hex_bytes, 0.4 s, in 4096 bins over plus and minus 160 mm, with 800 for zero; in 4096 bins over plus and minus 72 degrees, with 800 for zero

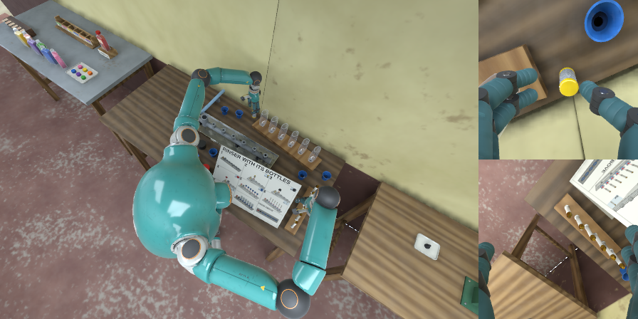R 287 906 242, 0 100 0, -20 0 98, 126, tips 0 -75 146, 12 74 147, -12 74 147. L 109 1107 974, 1 100 0, -41 1 91, 42, tips 0 30 146, 12 -29 146, -12 -29 146. Base. Camera 1219, 2 88 48, 100 -3 0

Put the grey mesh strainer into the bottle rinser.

8008008008008008000008008008008008008008008008007108A294E80576D7FFAB2800800800800800800800800800800800800
